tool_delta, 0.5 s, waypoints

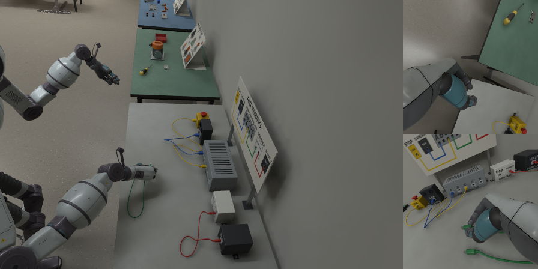R -124 1035 897, 9 64 76, 98 9 -19, 0, tips 23 45 152, 25 71 154, 9 56 78. L -417 918 1492, 89 37 -26, 23 -86 -45, 10, tips 22 -36 153, 23 -80 155, 9 -54 93. Base. Camera 1885, 9 65 75, 99 -14 0

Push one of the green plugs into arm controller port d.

R544526466503518539500t501513497i502487496m500500501 L500500500500500500501t500500500i500500500m500500500
